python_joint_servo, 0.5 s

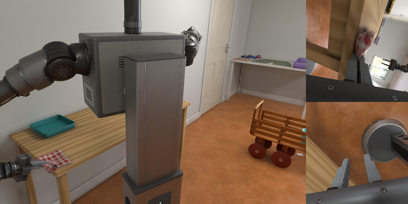R joints 103 48 -146 144 -47 -29 81, 285 -318 163, 0 6 -100, -100 4 0, 30. L joints 27 63 -108 78 33 47 -43, 314 355 16, 33 -89 -32, 11 -30 95, 3. Torso joints 840. Base. Camera -717 381 692, 79 -49 -36, -52 -85 3
right.servo_j([1.797, 0.831, -2.554, 2.508, -0.819, -0.502, 1.415])
right.gripper.move(0.030)
left.servo_j([0.473, 1.105, -1.877, 1.364, 0.583, 0.818, -0.755])
left.gripper.move(0.003)
torso.move(0.840)
base.move(0.000, 0.000, 0.000)

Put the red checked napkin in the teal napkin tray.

left.servo_j([0.634, 1.230, -1.949, 1.598, 0.417, 0.695, -0.849])
left.gripper.move(0.005)
